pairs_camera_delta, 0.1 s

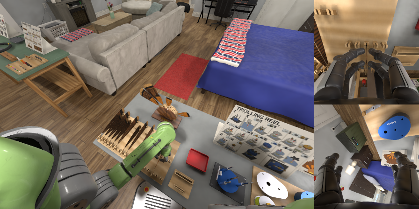R 773 394 362, 64 49 59, -50 -32 81, 126, tips 18 -74 147, 18 74 147, -18 74 147, -18 -74 147. L 20 300 694, -7 71 70, 87 39 -31, 7, tips 18 12 147, 18 -12 146, -18 -12 147, -18 11 146. Base. Head 12 52. Camera 805, 0 -62 -79

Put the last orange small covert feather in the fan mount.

R: position x=+0 y=+0 z=+0 thumb thumb_x=+0 thumb_y=+0 thumb_z=+0 index index_x=+0 index_y=+0 index_z=+0 middle middle_x=+0 middle_y=+0 middle_z=+0 ring ring_x=+0 ring_y=+0 ring_z=+0 | L: position x=+0 y=+0 z=+0 rotation rx=+0.1 ry=+0.1 rz=+0.0 grip=+1 thumb thumb_x=+0 thumb_y=+0 thumb_z=+0 index index_x=+0 index_y=+0 index_z=+0 middle middle_x=+0 middle_y=+0 middle_z=-1 ring ring_x=+0 ring_y=+0 ring_z=+0 | base forward=+0 left=+0 turn_left=+0.0 | head pan=-0.1 tilt=+0.0
